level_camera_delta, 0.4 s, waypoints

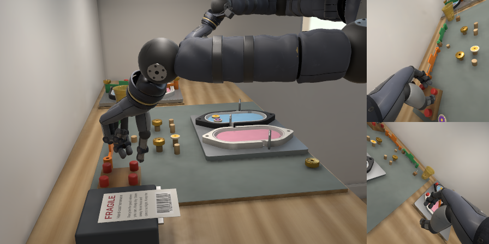R 41 214 1250, 0 100 0, -94 0 -35, 34, tips 15 22 124, 24 71 126, 6 71 125, -10 40 66, -22 39 60. L -110 286 635, 0 100 0, 77 0 -63, 26, tips 15 -27 125, 23 -68 126, 6 -68 126, -10 -40 66, -22 -39 59. Base. Camera 360, -1 33 94, 100 3 0

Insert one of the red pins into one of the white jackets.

R500500500500500500499t500500500i500500500m500500500r500500500l500500499 L500523499t500500500i500500500m500500500r500500500l500500500 B500500500
